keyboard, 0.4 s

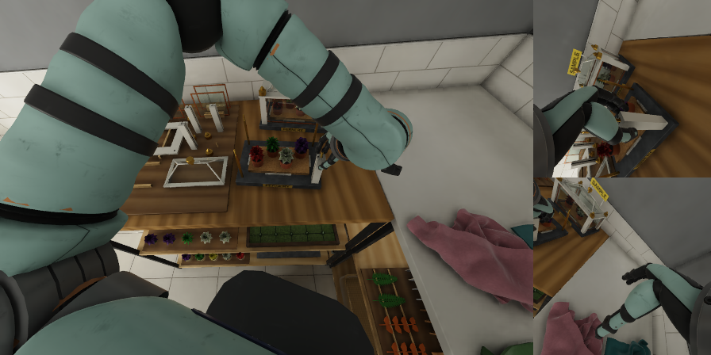R 399 207 146, 0 100 0, 14 0 99, 81, tips 13 -10 103, 18 89 104, 3 90 105. L 117 375 299, -30 95 4, -10 1 -100, 30, tips 12 -18 104, 20 -61 105, 5 -61 105. Base. Head 20 47. Camera 494, -5 83 55, 100 6 0

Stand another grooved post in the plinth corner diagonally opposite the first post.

L> a21 r48 w9 l1 z3 thumb 0 2 0 middle 0 -2 0
